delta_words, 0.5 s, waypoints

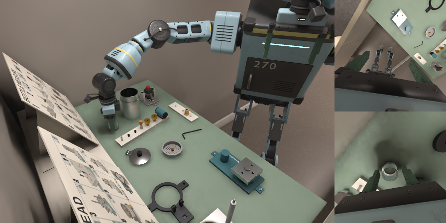R -262 638 756, -1 100 0, -20 0 98, 60. L 343 266 603, 0 100 0, -93 0 37, 110. Camera 666, -2 61 80, 100 3 0

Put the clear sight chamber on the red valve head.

R down 1 near 1 close 30 L right 0
